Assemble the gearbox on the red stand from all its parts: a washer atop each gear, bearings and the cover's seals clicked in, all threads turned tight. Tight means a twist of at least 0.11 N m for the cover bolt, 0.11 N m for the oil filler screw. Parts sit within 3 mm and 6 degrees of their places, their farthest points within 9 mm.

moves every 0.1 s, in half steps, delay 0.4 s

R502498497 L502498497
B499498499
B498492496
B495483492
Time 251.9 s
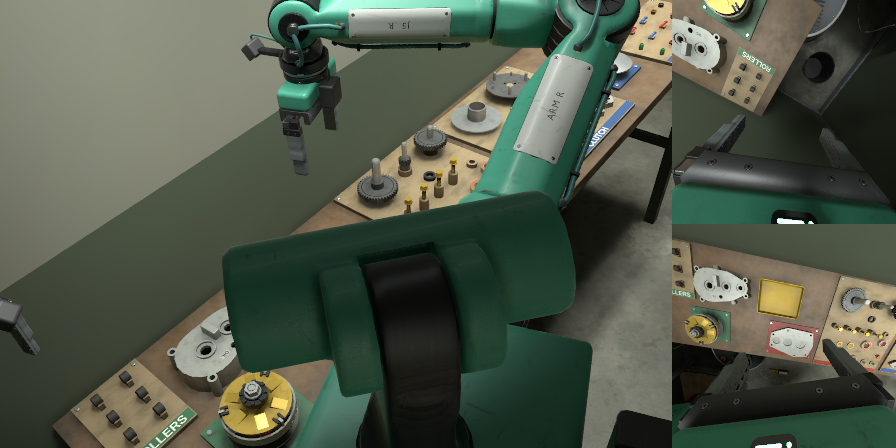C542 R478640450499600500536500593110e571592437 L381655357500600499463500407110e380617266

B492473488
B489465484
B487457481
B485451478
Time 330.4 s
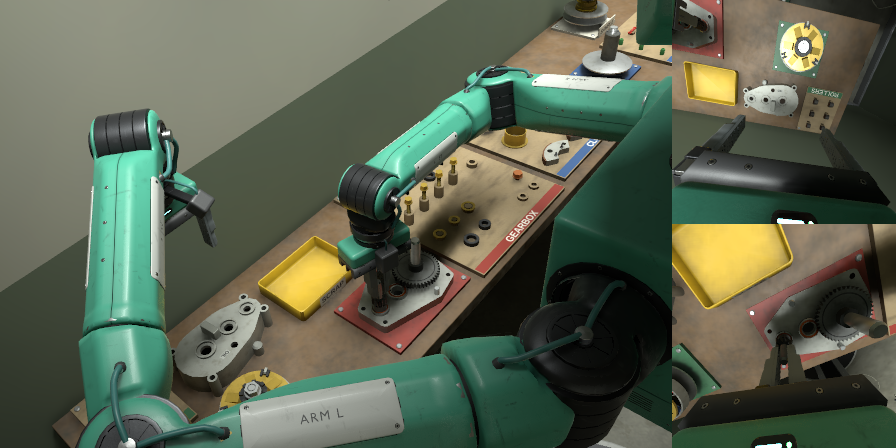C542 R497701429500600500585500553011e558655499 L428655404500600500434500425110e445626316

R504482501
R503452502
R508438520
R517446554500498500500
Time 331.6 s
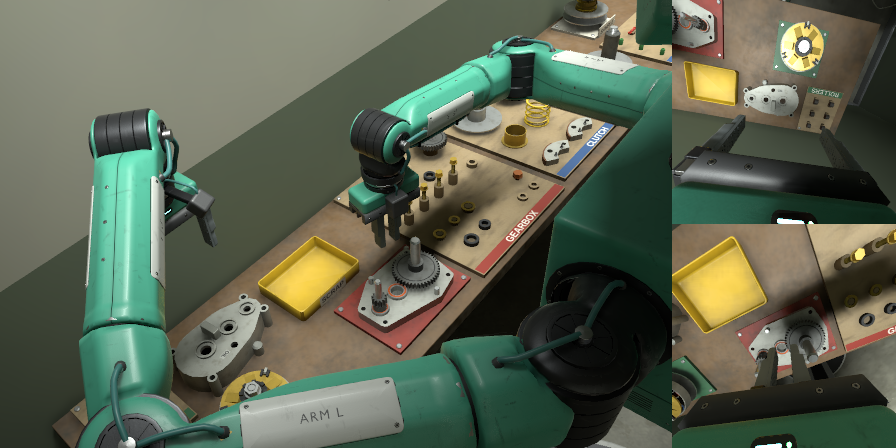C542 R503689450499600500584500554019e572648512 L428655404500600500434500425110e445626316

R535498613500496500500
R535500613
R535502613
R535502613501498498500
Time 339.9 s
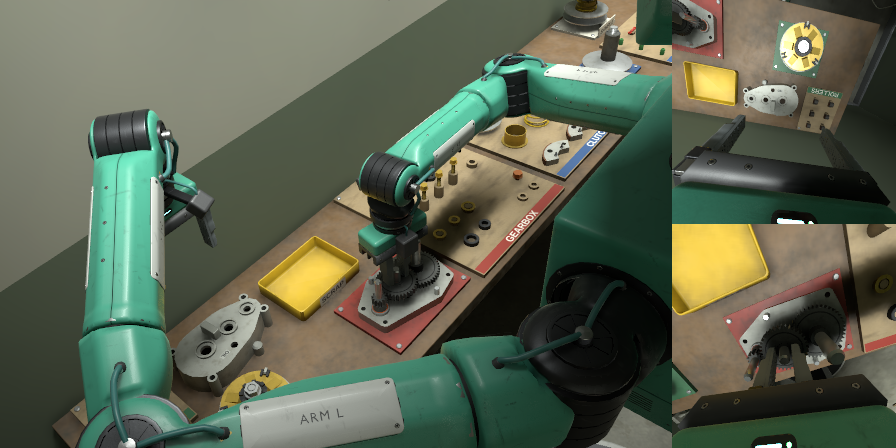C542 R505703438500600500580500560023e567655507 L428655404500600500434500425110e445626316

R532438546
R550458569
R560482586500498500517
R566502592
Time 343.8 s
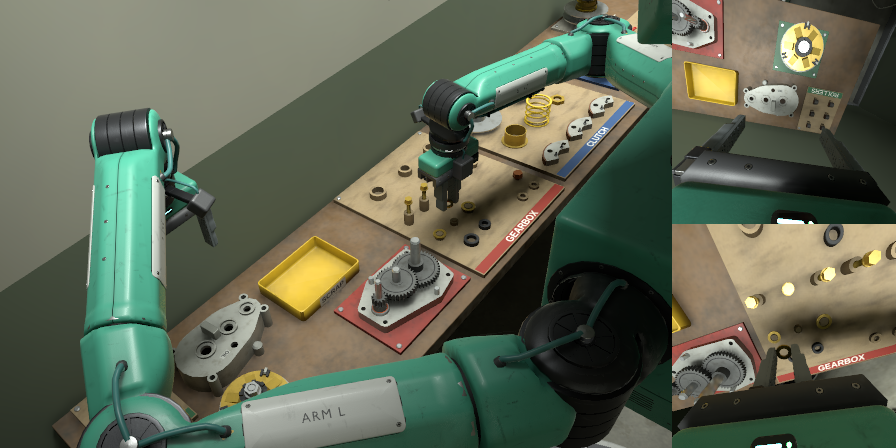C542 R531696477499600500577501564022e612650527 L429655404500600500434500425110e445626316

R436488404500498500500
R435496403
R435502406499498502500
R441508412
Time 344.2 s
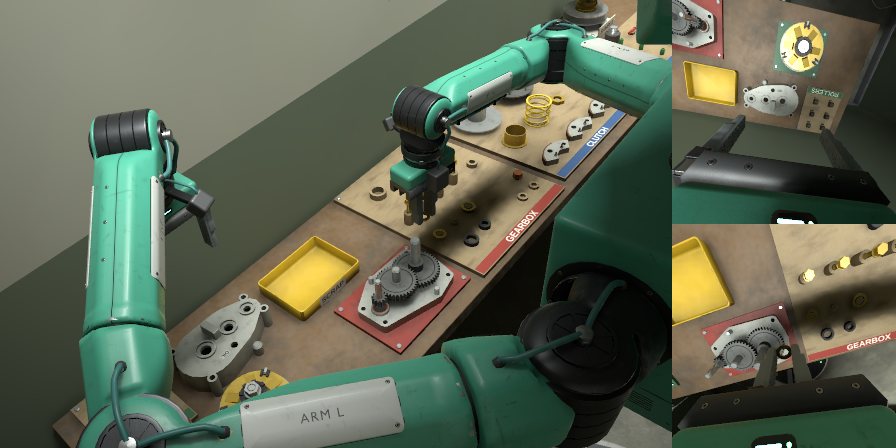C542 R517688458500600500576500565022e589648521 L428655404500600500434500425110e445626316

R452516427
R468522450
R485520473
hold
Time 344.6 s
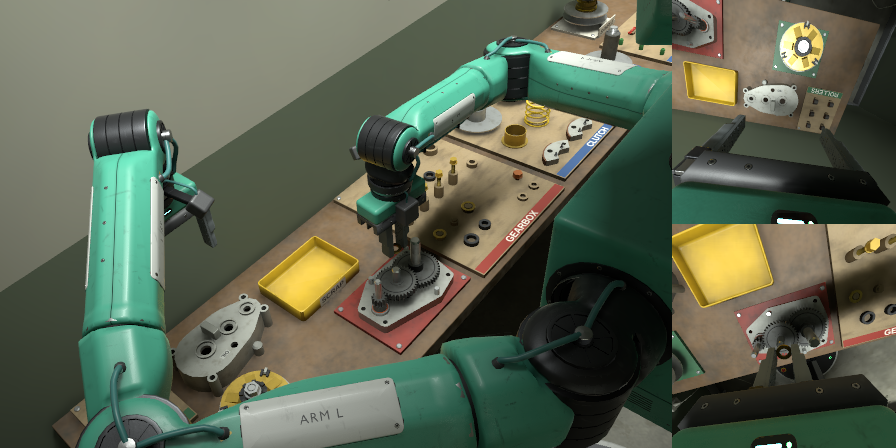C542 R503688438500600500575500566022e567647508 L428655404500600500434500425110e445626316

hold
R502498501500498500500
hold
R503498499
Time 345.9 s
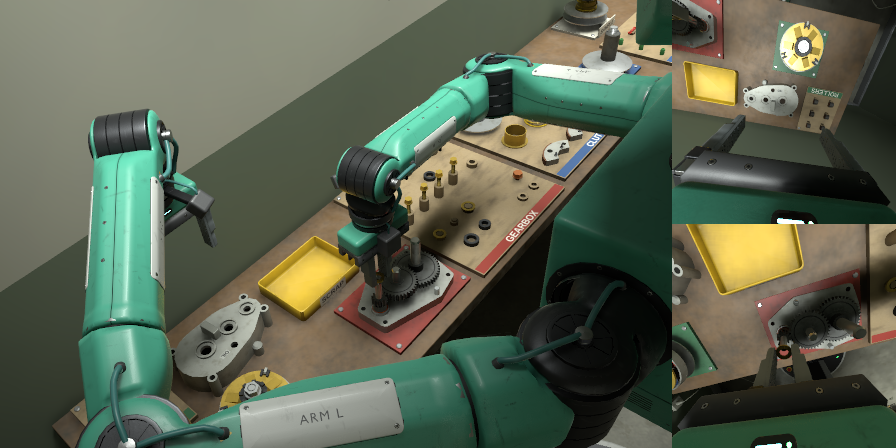C542 R497693428500600500575500567022e556649499 L428655404500600500434500425110e445626316

R502528501
R503534499
R503534499
R503526499
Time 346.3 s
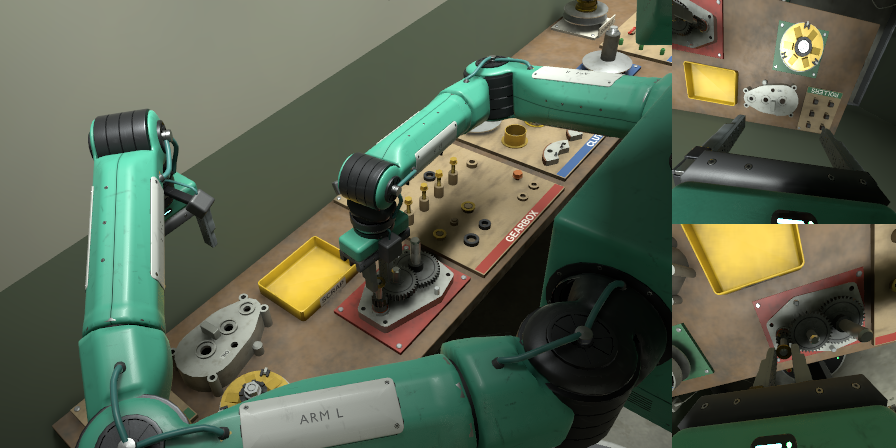C542 R497696428500600500575500567022e557651499 L428655404500600500434500425110e445626316

R503516499
hold
hold
hold
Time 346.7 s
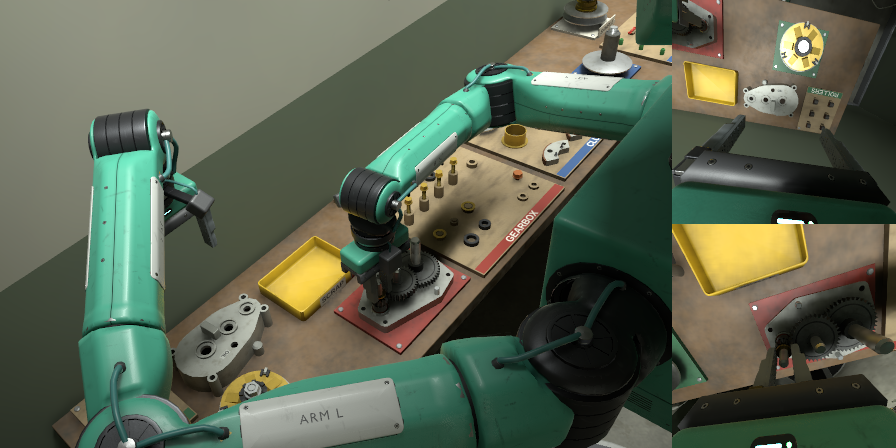C542 R497703428500600500575500566022e558654499 L428655404500600500434500425110e445626316

R503502499500500500510
R503502499500500500509
hold
hold
R503488499
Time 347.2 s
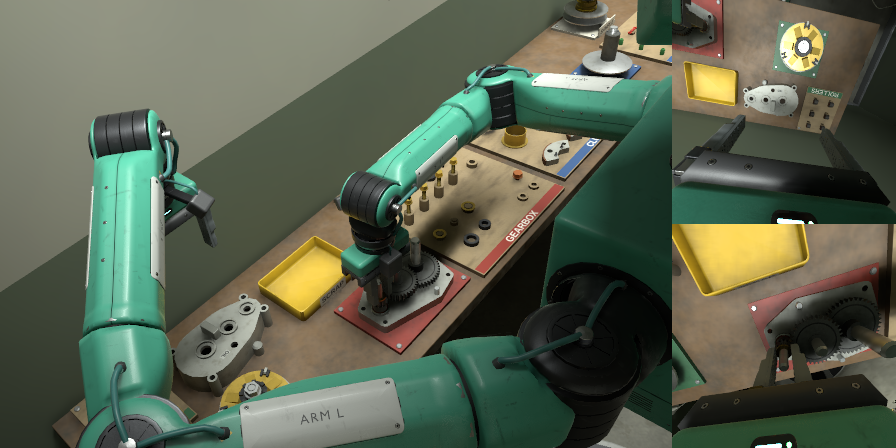C542 R497704428500600500575500566022e558655499 L428655404500600500434500425110e445626316

R503468499
R503450499
R503442499
R509442511
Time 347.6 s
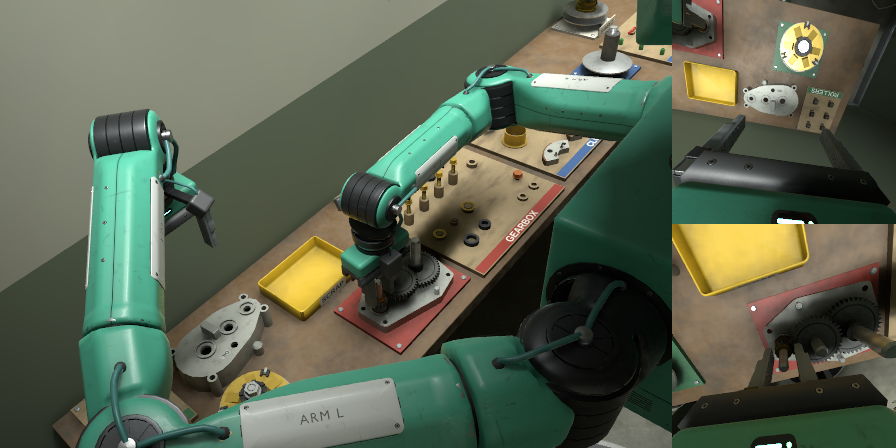C542 R497704428500600500575500566031e558655499 L428655404500600500434500425110e445626316

R522444532
R538452554
R553466576
R563484590500498500512
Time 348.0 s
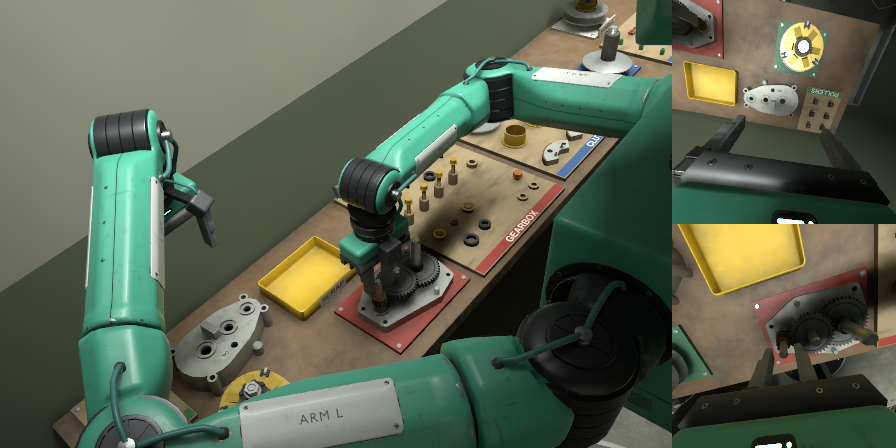C542 R497696428500600500575500566031e557651499 L428655404500600500434500425110e445626316

R566498595
R564508591500498500500
R563518590500498500500
R560532586
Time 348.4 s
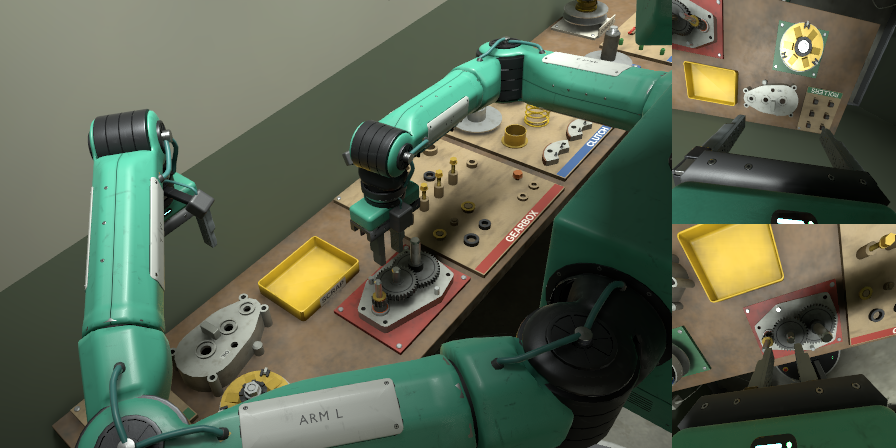C542 R504687438500600500575500566031e565646508 L428655404500600500434501425110e445626316

R558546582500498500500
R551560571
R540574556
R526576537501498498500
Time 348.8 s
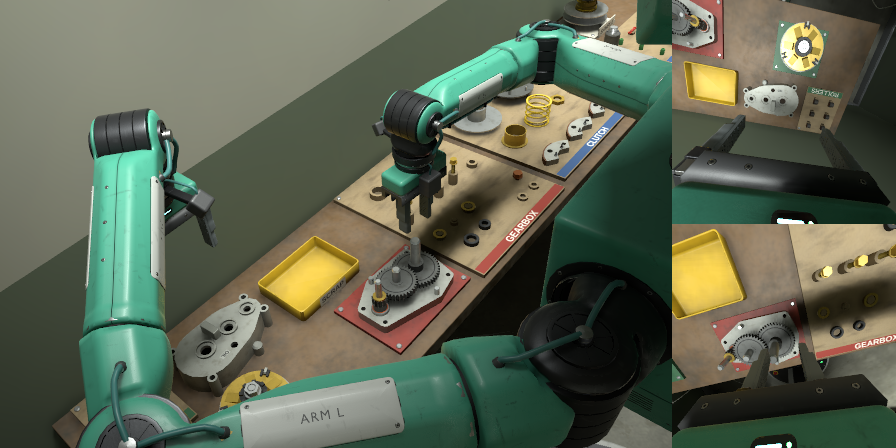C542 R517688458499600500574501568043e586646520 L428655404500600500434500425110e445626316

R514564519
R506540506
R503516499
R501502498
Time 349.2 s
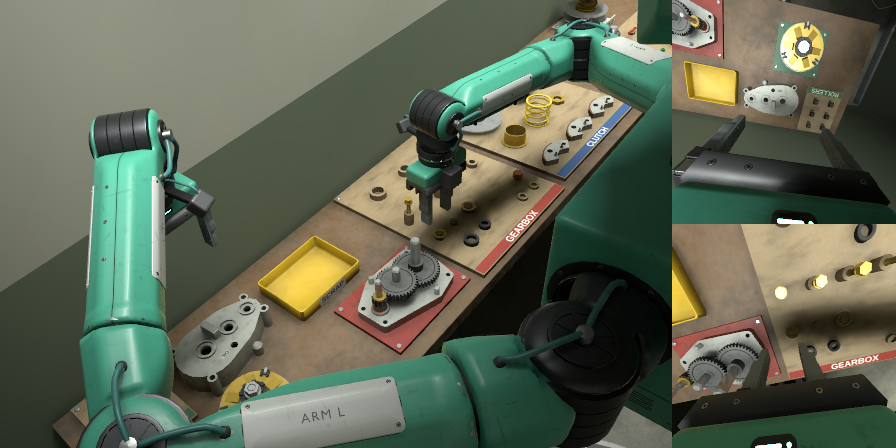C542 R527700473499600500573501568043e604651525 L429655404500600500434500425110e445626316

hold
hold
hold
R503504499
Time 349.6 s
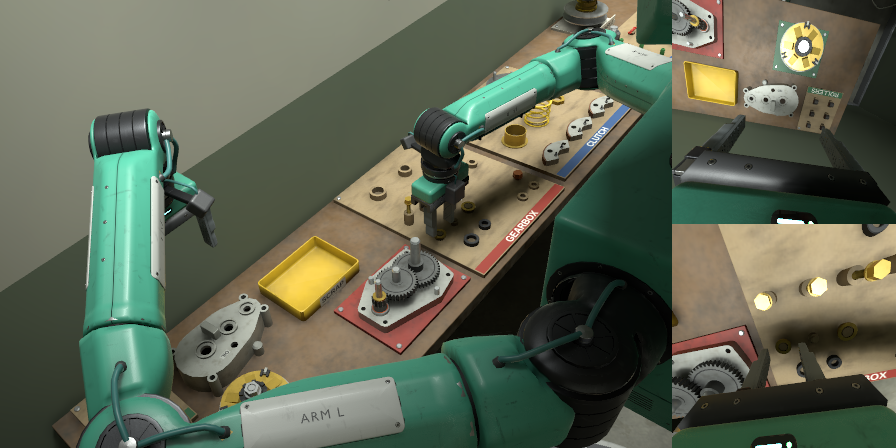C542 R528710476500600500572500569043e608655525 L428655404500600500434500425110e445626316

R501514498
R501522498
R501520498
R503514499499500502470
hold
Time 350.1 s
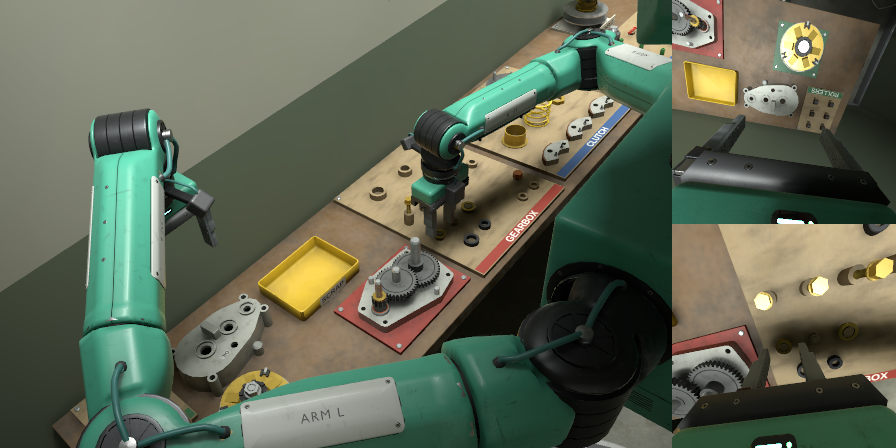C542 R528711475500600500572500569043e608656525 L428655404500600500434500425110e445626316

hold
hold
hold
hold
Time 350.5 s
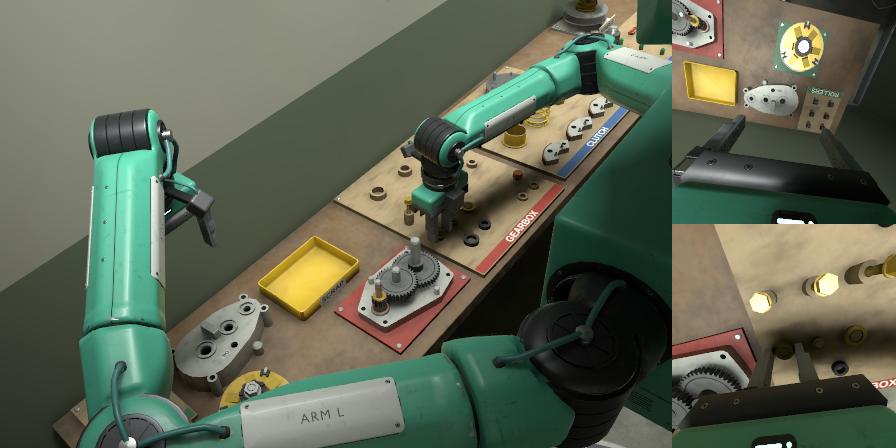C542 R528715475499600500572501569025e608658524 L428655404500600500434500425110e445626316

R501486498
R501464498
R497438491
R489418481
R478410461
R467416444
R459430429
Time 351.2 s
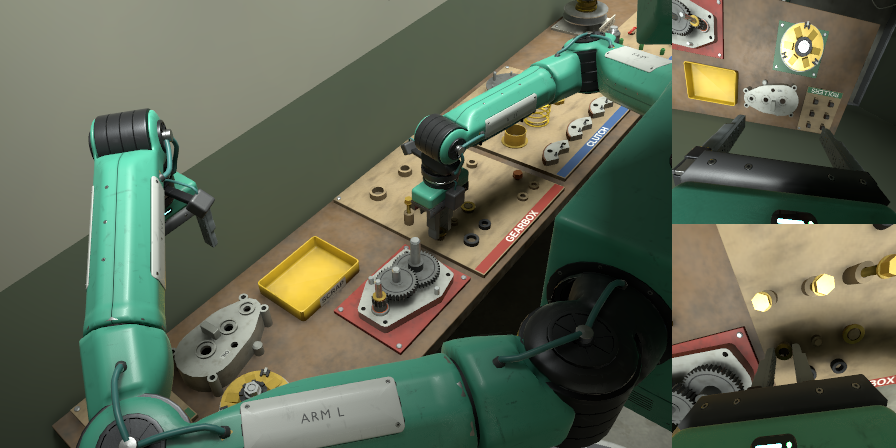C542 R528712475499600500572501569025e608656525 L428655404500600500434500425110e445626316

R452448420
R447466414
R446482408500500500500
R450502413
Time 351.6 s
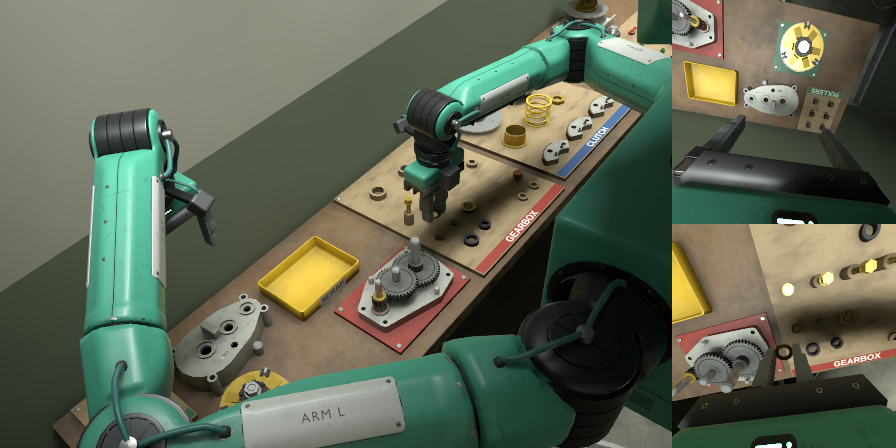C542 R524695468499600500572501569025e598650524 L429655404500600500434500425110e445626316

R456520425
R467532444
R483538467
R496532485
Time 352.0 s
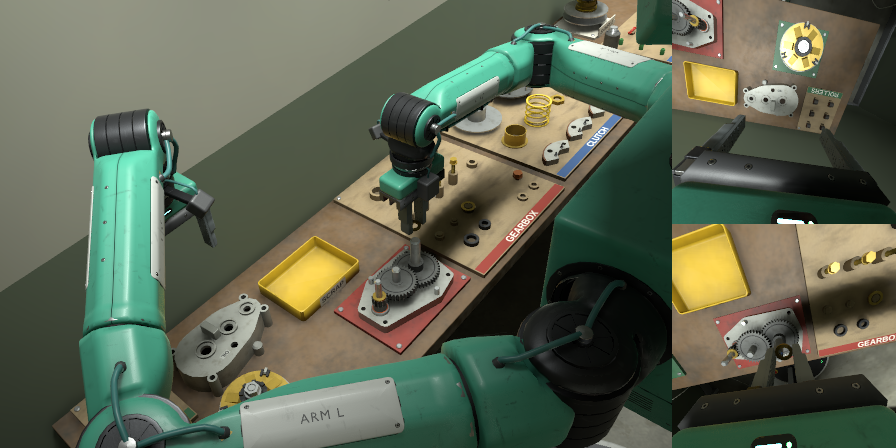C542 R513687450500600500572500569025e578647516 L428655404500600500434500425110e445626316

R501516496
hold
hold
hold
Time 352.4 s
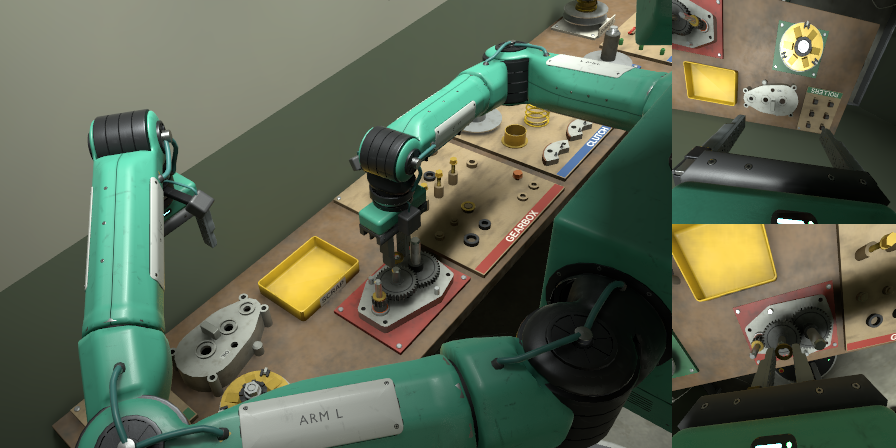C542 R505693438500600500572500569025e566650508 L428655404500600500434500425110e445626316

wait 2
R504502501
R504510501
R503514499
R502514501
R503518499
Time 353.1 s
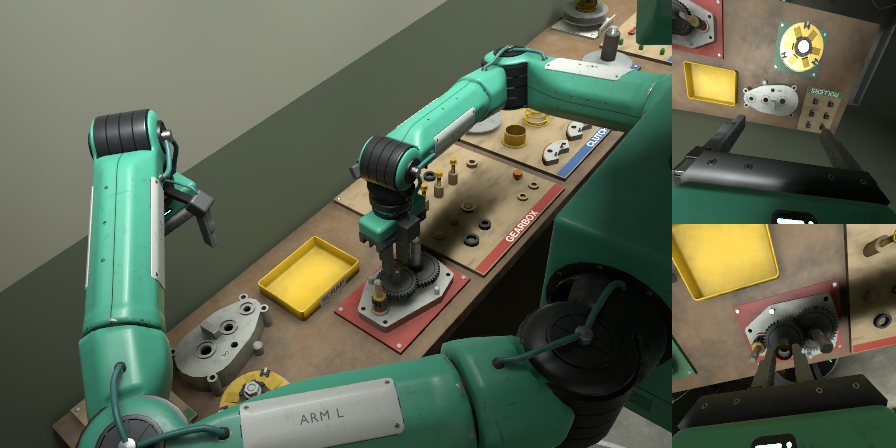C542 R505695437499600500572501569025e566651507 L428655404500600500434500425110e445626316

R503524499
R503528499
R502526501
R503518499
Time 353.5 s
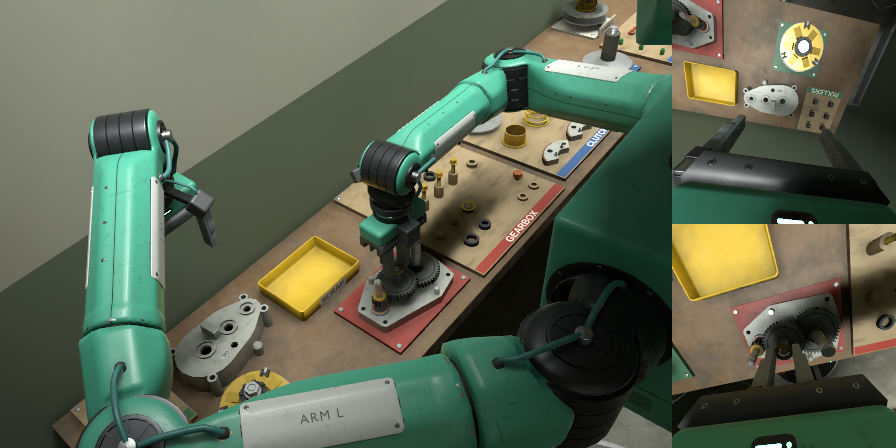C542 R505698437500600500572500569025e566652507 L428655404500600500434500425110e445626316

hold
R503500499
hold
hold
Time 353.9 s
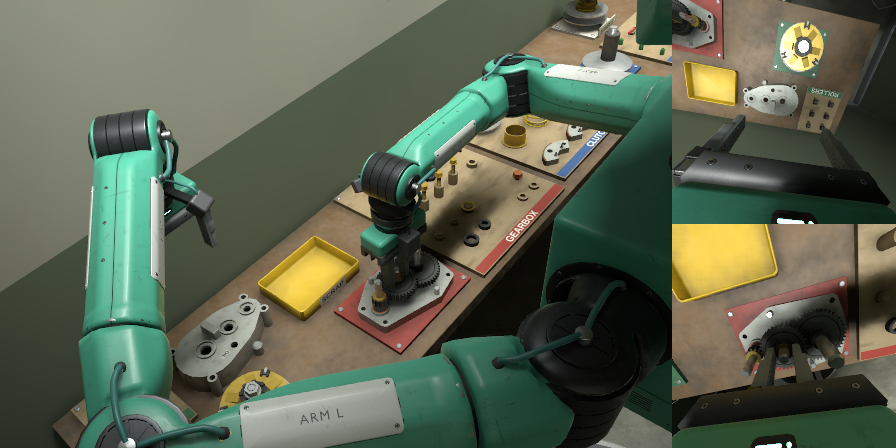C542 R505703438500600500572500569025e567655507 L428655404500600500434500425110e445626316

R503500499500500500510
R503500499500500500508
hold
hold
R503482499
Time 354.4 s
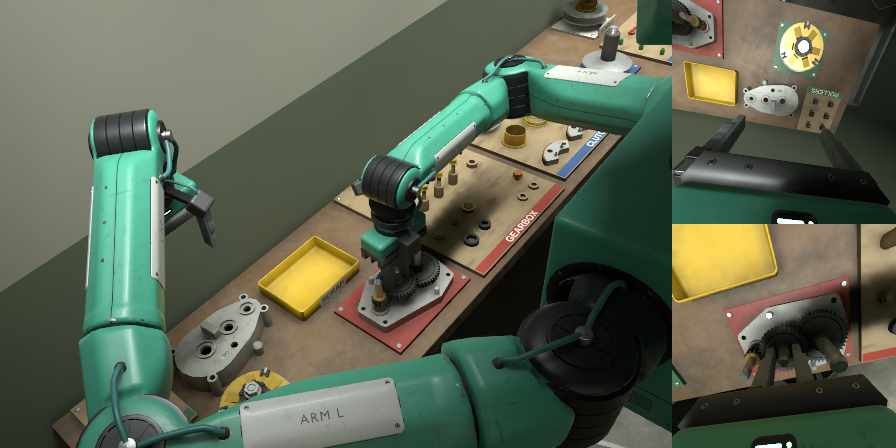C542 R505704437499600500572501569025e567656507 L428655404500600500434500425110e445626316

R503452499
R507424507
R518414524
R534426547
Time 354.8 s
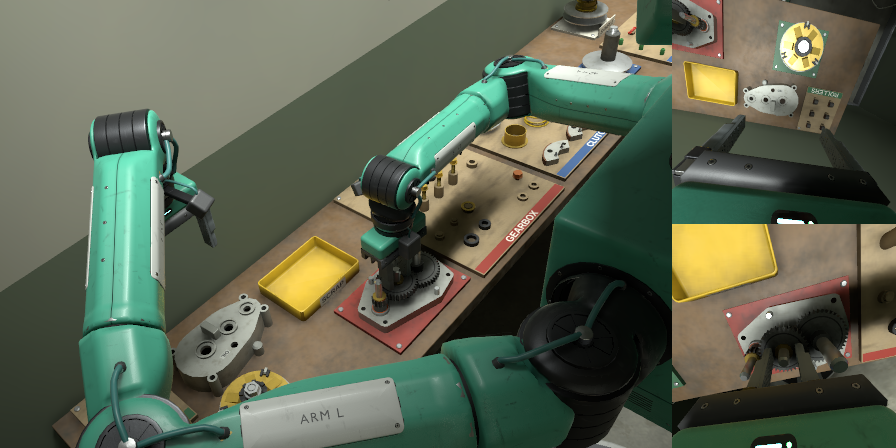C542 R505704437500600500572500569033e567656507 L428655404500600500434500425110e445626316

R551450568500498500500
R561476584501498498512
R567496591501498498500
R565512589500498500500
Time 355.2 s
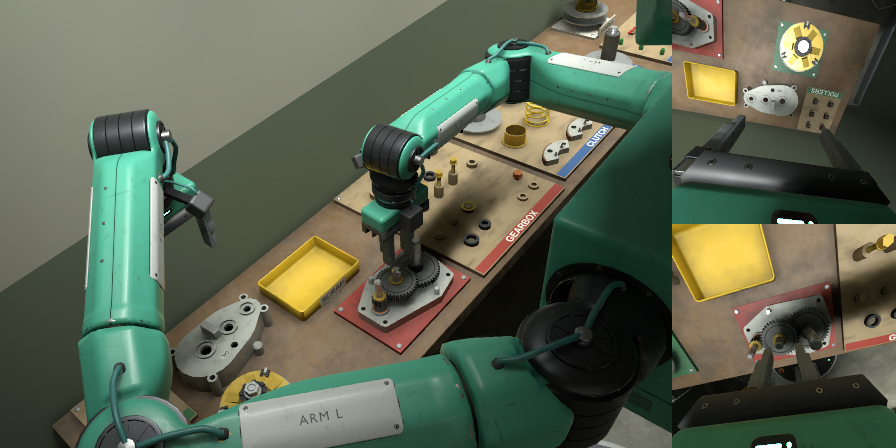C542 R507689440499600500572501569033e568649509 L428655404500600500434501425110e445626316

R566520588500498500500
R565528587
R563534586500498500500
R561540584
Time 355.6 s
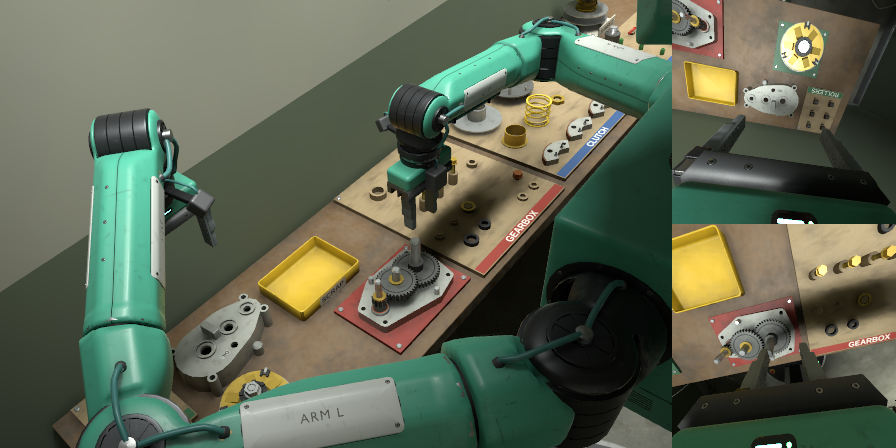C542 R519685458500600500571500570045e584645519 L428655404500600500434500425110e445626316

R560546583
R557554577501498498500
R551560568
R538558552
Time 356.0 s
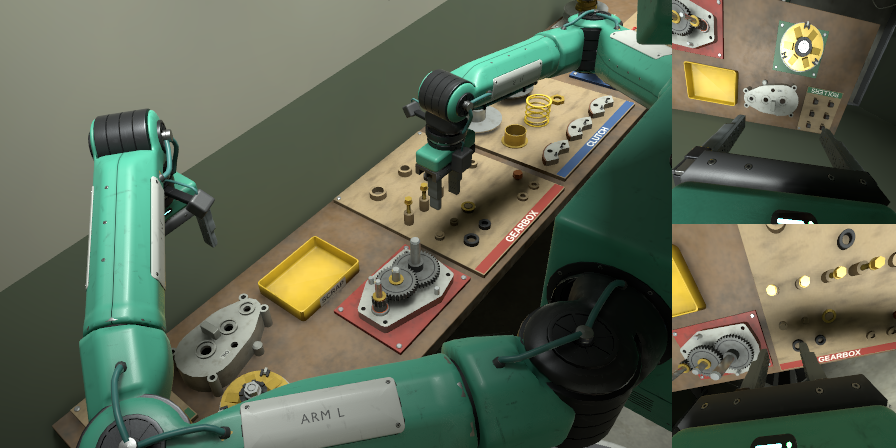C542 R532692476499600500570501571045e607647526 L428655404500600500434500425110e445626316

R525550531
R513534513
R505516503
hold
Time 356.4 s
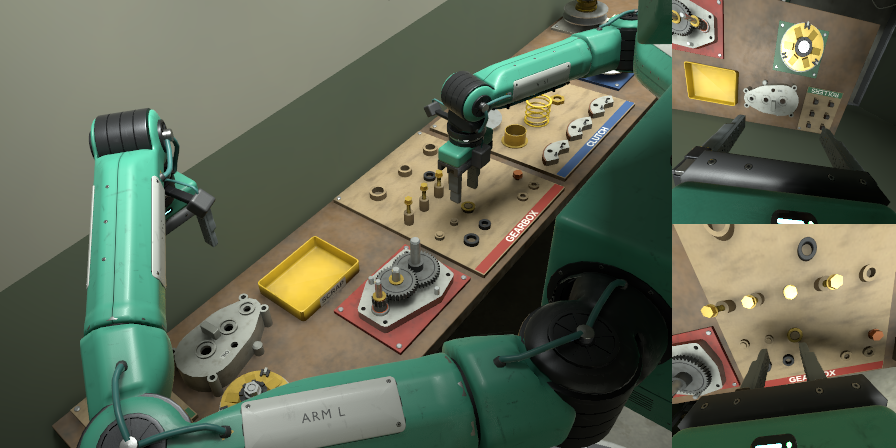C542 R543704491500600500570500572045e627650528 L429655404500600500434500425110e445626316

hold
hold
hold
R501504498499500502500
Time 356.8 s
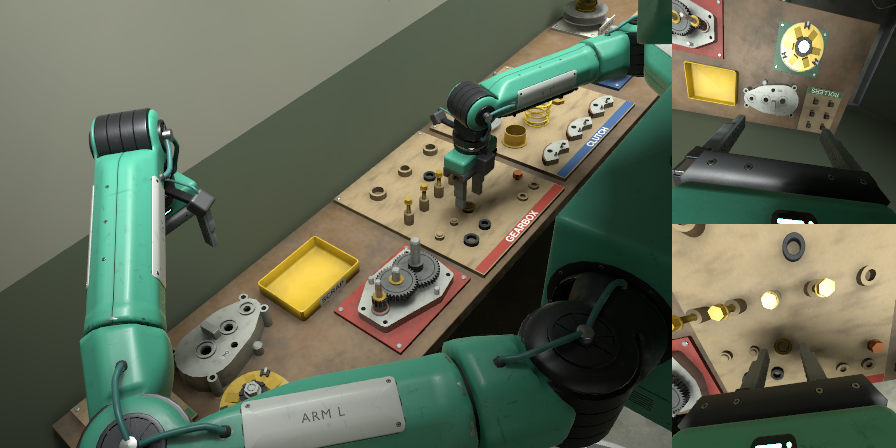C542 R545710494500600500570500572045e633652527 L428655404500600500434500425110e445626316

R499514497
R501522498
R501520498
R501514498500500500470
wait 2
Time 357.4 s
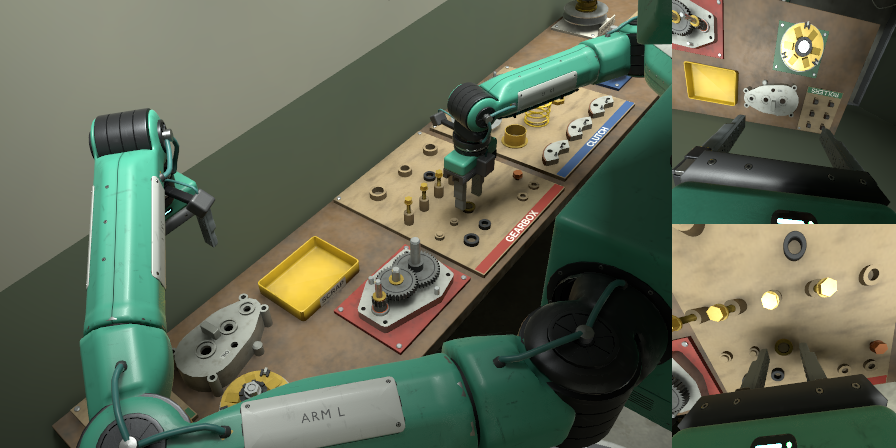C542 R545711494500600500570500572045e633653527 L429655404500600500434500425110e445626316

hold
hold
hold
R501486498
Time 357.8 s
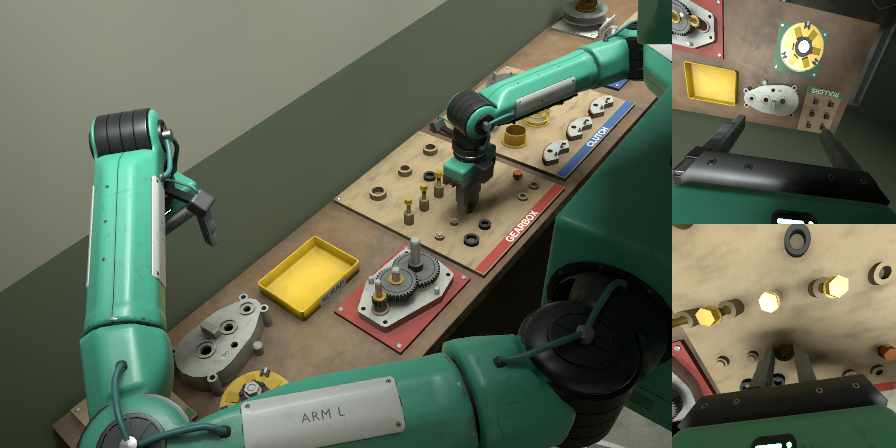C542 R545715494500600500570500572028e633654527 L428655404500600500434500425110e445626316

R499464497
R489438483
R476420460
R462420438
R452430424
R446444418
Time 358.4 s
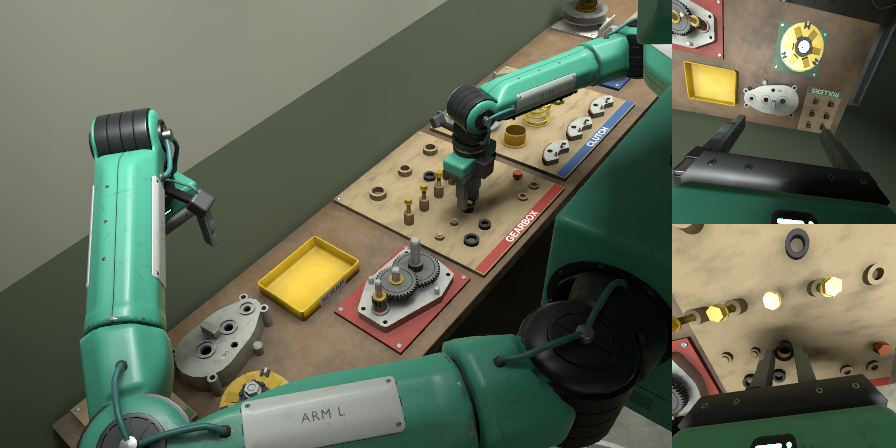C542 R545710494500600500570500572028e632653527 L428655404500600500434500425110e445626316

R444452412
R441460408
R440468407
R441478408
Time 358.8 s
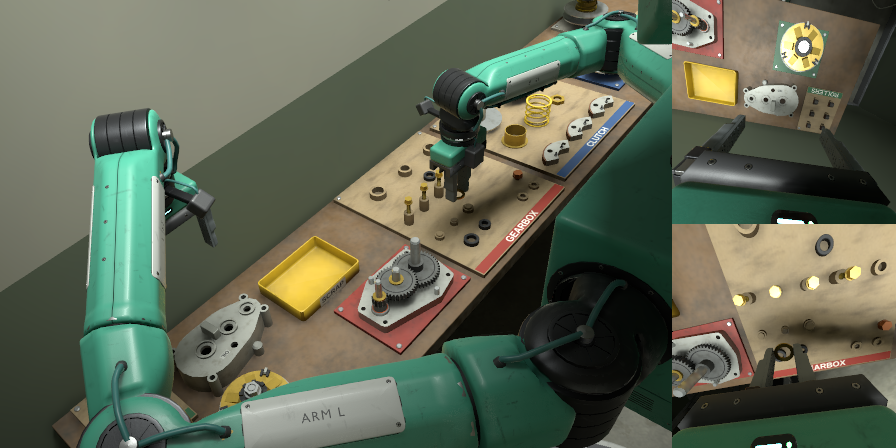C542 R536695481500600500570500572028e619649528 L428655404500600500434500425110e445626316

R445486413
R457496428
R472508452
R486514474
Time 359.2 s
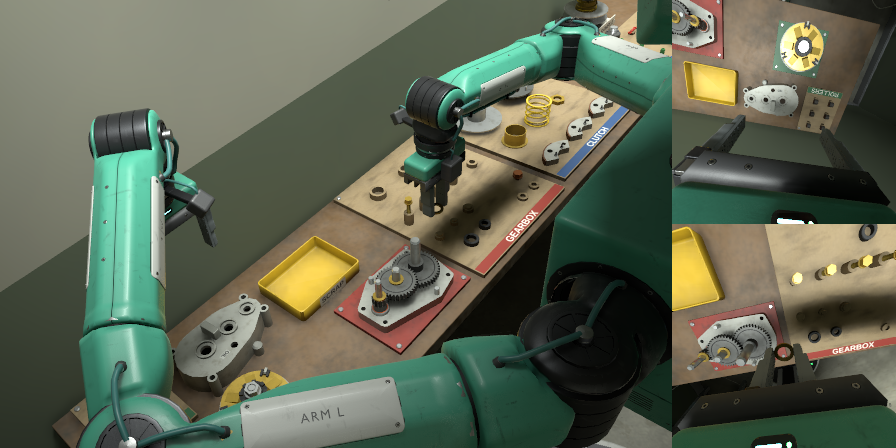C542 R523687462500600500570500572028e595648523 L428655404500600500434500425110e445626316

hold
R501502498502498501500
hold
hold
